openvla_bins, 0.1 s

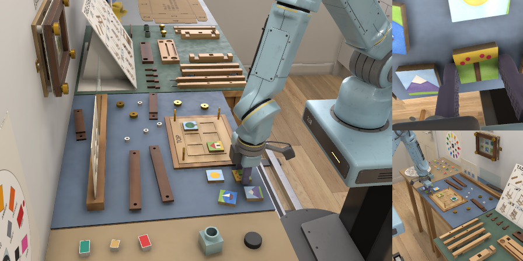R 118 115 950, -6 82 56, -20 -57 80, 39. Base. Camera 640, 6 -82 -56

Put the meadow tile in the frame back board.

129 116 122 128 124 125 119 128 128 128
